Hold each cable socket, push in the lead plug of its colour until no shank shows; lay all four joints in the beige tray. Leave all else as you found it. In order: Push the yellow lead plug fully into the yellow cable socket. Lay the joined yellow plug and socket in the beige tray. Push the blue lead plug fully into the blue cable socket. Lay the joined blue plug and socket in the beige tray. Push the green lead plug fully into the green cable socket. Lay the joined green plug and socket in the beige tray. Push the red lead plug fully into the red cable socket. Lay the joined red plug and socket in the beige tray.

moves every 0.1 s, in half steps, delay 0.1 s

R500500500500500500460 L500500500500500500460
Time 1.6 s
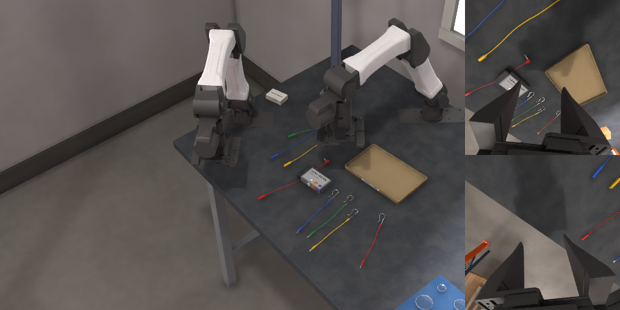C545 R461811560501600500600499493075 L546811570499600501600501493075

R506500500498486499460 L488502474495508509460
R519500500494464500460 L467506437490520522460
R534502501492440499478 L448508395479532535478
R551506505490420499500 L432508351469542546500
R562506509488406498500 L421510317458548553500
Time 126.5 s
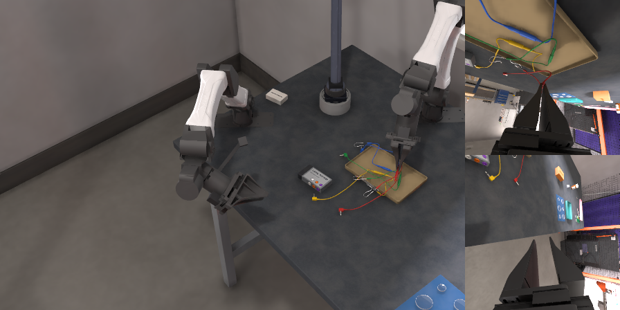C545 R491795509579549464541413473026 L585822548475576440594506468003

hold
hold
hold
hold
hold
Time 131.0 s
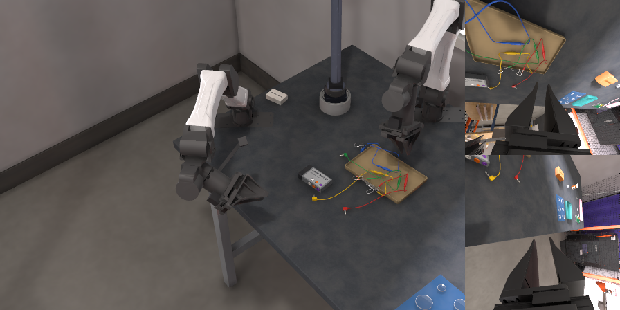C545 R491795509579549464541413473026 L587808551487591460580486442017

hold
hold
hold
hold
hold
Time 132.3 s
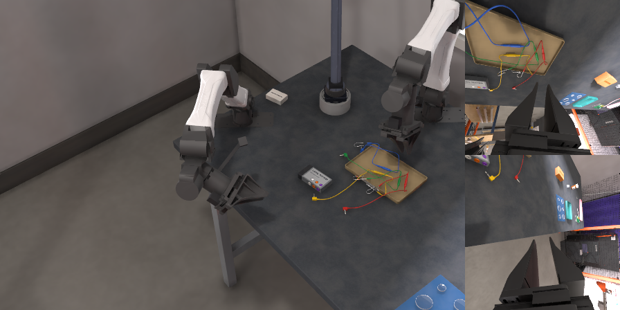C545 R491795509579549464541413473026 L587808551487591460580485441017

hold
hold
hold
hold
hold
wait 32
done
